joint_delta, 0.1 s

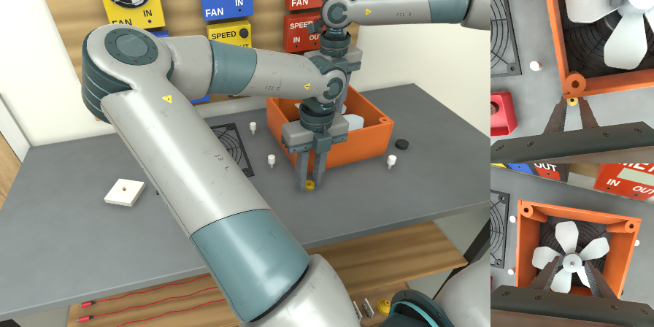R joints 119 9 -110 74 -59 85 -124, 656 -2 82, 0 0 -100, 5 -100 0, 63. L joints 125 28 -115 119 -66 71 -98, 492 105 14, 0 0 -100, 5 -100 0, 27. Torso joints 466. Base. Camera 3 355 546, 74 -15 -66, -24 -97 -5

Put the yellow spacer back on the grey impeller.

R503501502499502503499500 L503500504497506504498473 B500500500
